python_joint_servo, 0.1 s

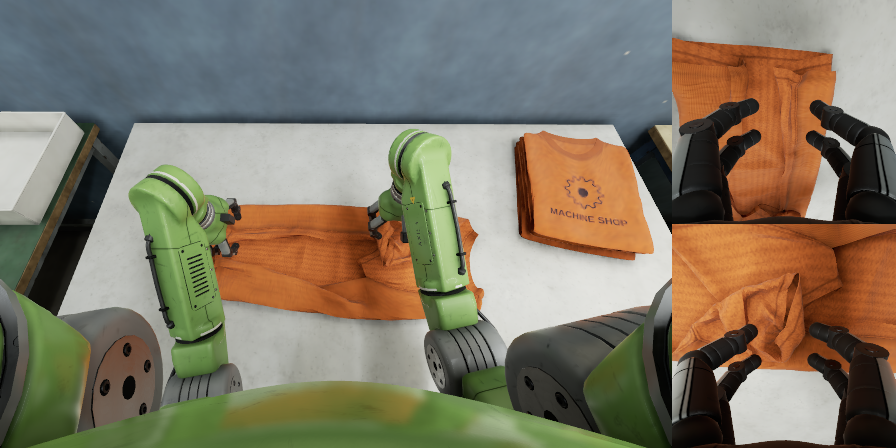R joints -12 -32 70 79 110 159 32, 407 -131 88, 1 0 -100, 1 100 0, 51, tips 18 -34 147, 18 33 147, -18 34 147, -18 -34 147. L joints 10 -34 49 112 124 147 -68, 393 241 102, 26 0 -97, 97 -1 26, 50, tips 18 33 147, 18 -33 147, -18 -33 146, -18 33 147. Torso joints 698. Base. Head 0 63. Camera 94 0 724, 45 0 -89, 0 -100 0
right.servo_j([-0.205, -0.560, 1.229, 1.378, 1.917, 2.778, 0.561])
right.gripper.move(0.051)
right.move_thumb(0.018, -0.034, 0.147)
right.move_index(0.018, 0.033, 0.147)
right.move_middle(-0.018, 0.034, 0.147)
right.move_ring(-0.018, -0.034, 0.147)
left.servo_j([0.171, -0.586, 0.847, 1.953, 2.156, 2.559, -1.186])
left.gripper.move(0.050)
left.move_thumb(0.018, 0.033, 0.147)
left.move_index(0.018, -0.033, 0.147)
left.move_middle(-0.018, -0.033, 0.146)
left.move_ring(-0.018, 0.033, 0.147)
torso.move(0.698)
base.move(0.000, 0.000, 0.000)
head.move(-0.001, 1.101)

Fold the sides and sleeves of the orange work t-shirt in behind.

right.servo_j([-0.207, -0.526, 1.169, 1.390, 1.931, 2.764, 0.602])
right.move_ring(-0.018, -0.033, 0.147)
left.move_ring(-0.018, 0.033, 0.146)
